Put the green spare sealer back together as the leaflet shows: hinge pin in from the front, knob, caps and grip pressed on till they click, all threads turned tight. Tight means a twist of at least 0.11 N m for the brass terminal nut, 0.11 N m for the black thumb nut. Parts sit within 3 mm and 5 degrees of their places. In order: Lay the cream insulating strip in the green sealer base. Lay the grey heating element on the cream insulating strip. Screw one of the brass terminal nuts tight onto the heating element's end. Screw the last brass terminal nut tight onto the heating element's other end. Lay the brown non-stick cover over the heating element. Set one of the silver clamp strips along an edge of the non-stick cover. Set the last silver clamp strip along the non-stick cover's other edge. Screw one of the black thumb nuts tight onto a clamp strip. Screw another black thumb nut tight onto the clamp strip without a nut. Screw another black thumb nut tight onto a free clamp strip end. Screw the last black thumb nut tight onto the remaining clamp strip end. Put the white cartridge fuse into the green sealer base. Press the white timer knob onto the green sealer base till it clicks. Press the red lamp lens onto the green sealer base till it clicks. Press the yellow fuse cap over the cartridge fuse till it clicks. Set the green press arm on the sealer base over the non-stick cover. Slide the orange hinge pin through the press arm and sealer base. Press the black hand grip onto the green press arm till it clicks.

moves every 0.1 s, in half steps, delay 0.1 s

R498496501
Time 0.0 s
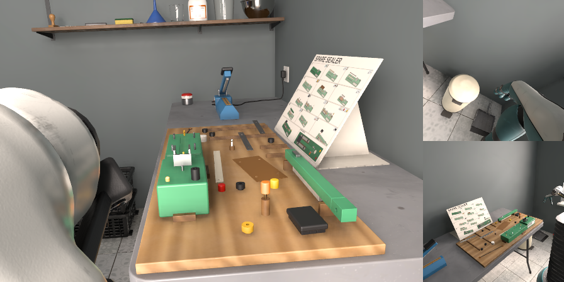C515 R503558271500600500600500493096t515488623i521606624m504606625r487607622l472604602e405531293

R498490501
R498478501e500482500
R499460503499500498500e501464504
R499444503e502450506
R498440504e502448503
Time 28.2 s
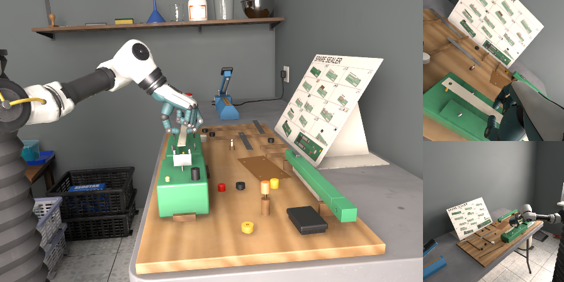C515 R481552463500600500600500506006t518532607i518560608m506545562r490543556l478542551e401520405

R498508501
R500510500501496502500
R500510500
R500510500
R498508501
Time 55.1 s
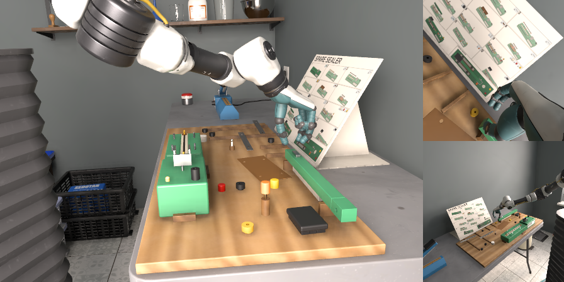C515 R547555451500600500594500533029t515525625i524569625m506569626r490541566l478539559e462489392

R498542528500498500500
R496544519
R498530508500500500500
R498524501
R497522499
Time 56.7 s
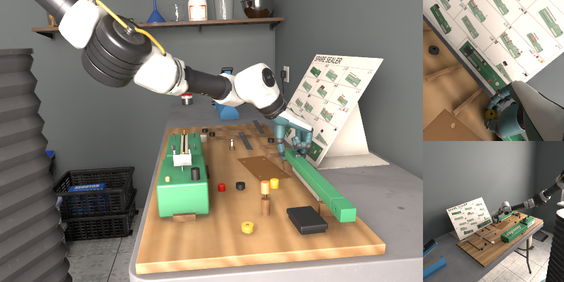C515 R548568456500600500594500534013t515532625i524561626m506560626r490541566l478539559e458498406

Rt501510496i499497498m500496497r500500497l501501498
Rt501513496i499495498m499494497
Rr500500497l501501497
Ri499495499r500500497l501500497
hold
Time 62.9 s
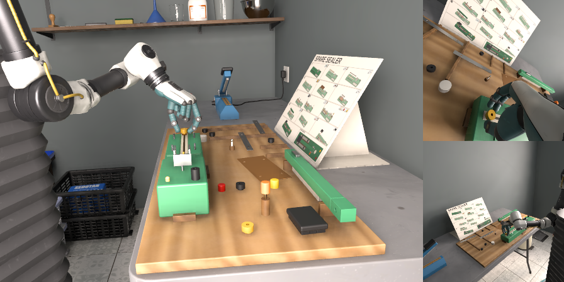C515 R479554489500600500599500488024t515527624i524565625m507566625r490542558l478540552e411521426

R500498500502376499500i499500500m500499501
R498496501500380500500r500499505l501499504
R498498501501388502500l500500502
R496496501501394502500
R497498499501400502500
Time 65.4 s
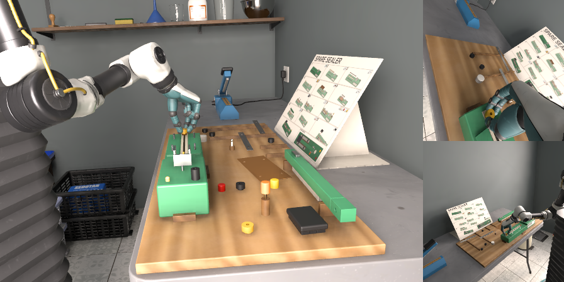C515 R479554489499600501582500557009t515534624i525558625m507557625r490541557l478541552e420519406

R498498504497626499500
R501498504497626499500t503527488i497487494m499488494
R501498504497624499500t502513496i498494498m499494498
R499496503498620501500t501500500i500501500m500501500r500499500
R499496503500554500500t501498500i500504500m500502500
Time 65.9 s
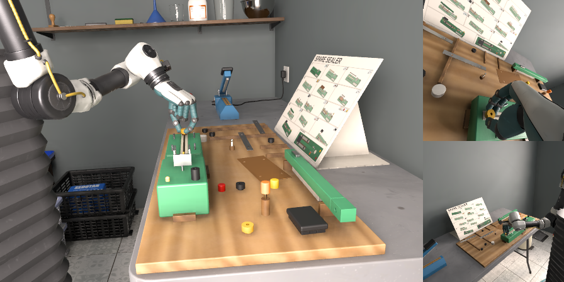C515 R479554489500600501589500454009t514533624i525557625m506558625r490541556l478542551e412519435

R499498503497464499500t502496500i500505500m501504499
R497498499498400501500t502494500i500507500m500507499r500500503l500499501
R496496498500380500500m500507499r500499504l500498505
R498496497500374500500t500498500i499503500m500505500r500500507l500499504
R499496498500372500500m500501501r500500505l500499503
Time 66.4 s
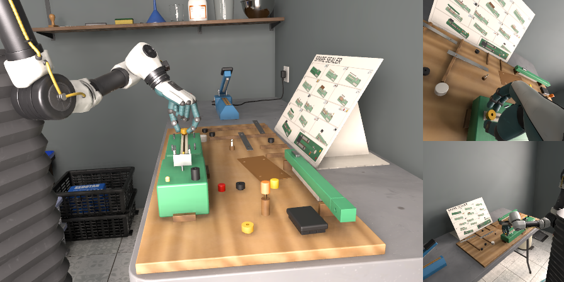C515 R479554489499600500598501479023t515527624i525565625m506565624r490540559l478541553e411520429

R499496498502376499500t500501500r500500503l501498503
R497498499502378499500r500500502l501499504
R497498499500384500500r500500502
R498498501501390502500
R498496501501396502500r500500501
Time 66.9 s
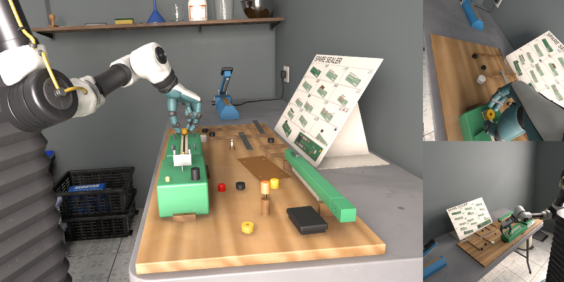C515 R479554489501600499566500575024t515527624i524566625m506566625r490540565l479539559e426517401

R497496499501402502500r500500501
R497498499499406503500t500504500i500496500m500495500
R500498500499410503500
R501496502501432502500t500504500i500496500m500495500
R498494501501464502500t500504500i500496500m500494500
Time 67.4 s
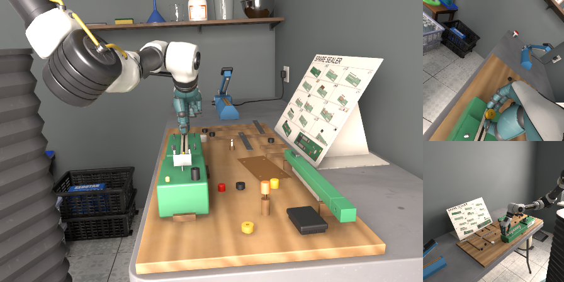C515 R479554489501600499487501599018t515530624i524563625m506563626r490540566l479539559e448503395

R497496499i500495500m500495500
Rt500499500i500501500m500494500
Rt500506498i499498499m500497498
Rt502518494i498492497m499492495r500500498l500500498
Rt503528489i498486495m499487492r500500497
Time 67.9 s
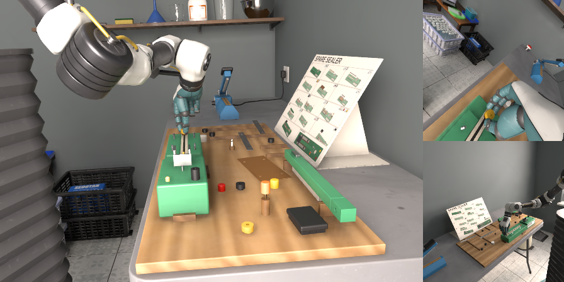C515 R479554489500600500472500596014t515531624i524561625m507558626r490540566l479539559e451502396

R497498499500518500500t502522492i499489496m499490494l501500497
R498498501500548500500m499490495r500500497
R498496501500576500500r500500497l501501497
R498496501500588500500t503524491i497489496m500489495
R497496502500594500500t503526489i497487495m500488494r500500497l500500498
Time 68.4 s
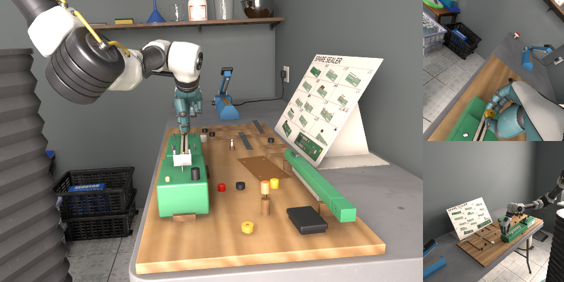C515 R479554489500600500500500600009t515534624i524559625m505557624r490540562l479539556e446504393

R497498502499598498500t504529487i497485494m500486493r500500497l500500498
R497498502499606498500l500500498
R498496504499612498500r500501498l500501498
R498496504499616498500
R498496504499622498500
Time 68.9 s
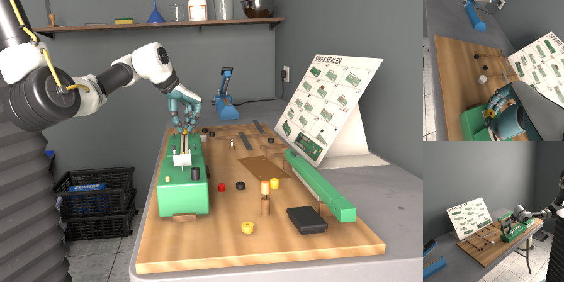C515 R479554489499600500577500563009t515534624i525559625m508558625r491540558l479540552e422518404

R499498506499624498500r499501499l500501499
R499498506497626499500
R499496506497624499500t503518493i497492497m498491496r500501499
R501496504498624501500t501503499i500499499m500498499r501500500l500499500
R501496504499588498500t501498500i500502500m500502500r501499501l500499501
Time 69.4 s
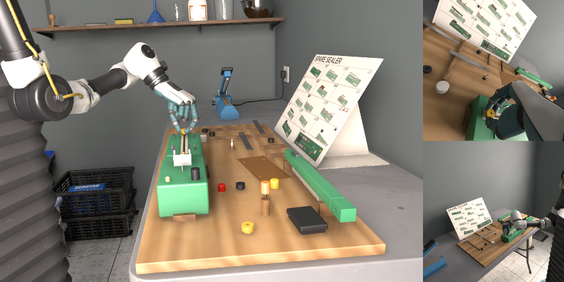C515 R479554489500600500593500462009t514534624i525559625m507558625r490541557l478541551e411520432

R501496504499500498500t501497500i501504500m501504500r500499501
R499498503500422500500t502495500i500507501m501507500r500499502l500500502
R497496499498382501500m500507499r500498503l501498503
R496496498498376501500i499503501m499505500r500500506l501499505
R498496497500372500500t500499500i499501500m498502500r499500505
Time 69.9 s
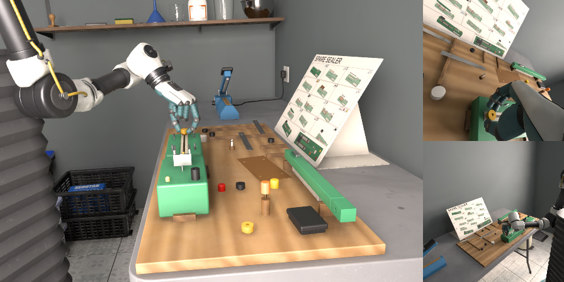C515 R479554490500600500596500471022t515528624i525565625m508565625r491540559l478540553e411520431

R499498498502374499500t500500501i499500500m499499501r499500503l500500503
R497498499502376499500r500500502l500500502
R498496501500382500500m500499500r500500502l500500502
R498496501501388502500
R498496501501394502500
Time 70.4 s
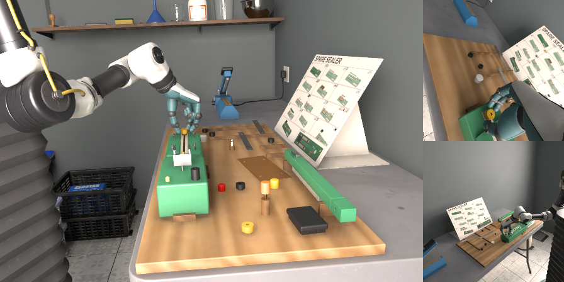C515 R479554489501600499571500570024t515527625i524566625m507566626r490540565l479539558e424518403

R497498499501400502500
R497498499501404502500t500506500i500495500m500495500
R498496501501410502500
R499496503501420502500t500506500i500495500m500495500
R499494503501450502500t500506500i500494500m500495500
